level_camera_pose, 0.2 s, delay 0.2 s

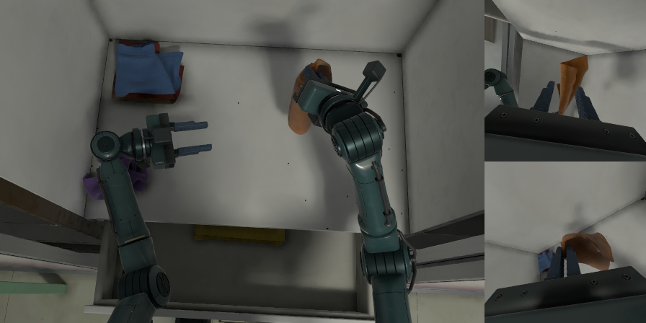R 137 783 384, -20 59 78, 90 43 -10, 7. L -73 979 331, 96 21 19, -19 -3 98, 41. Base. Camera 1916, 1 96 27, 100 -1 0
R534696346480559578590543490007 L482745333596521519481497598041 B500500500

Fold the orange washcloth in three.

R534696347484560578598519505005
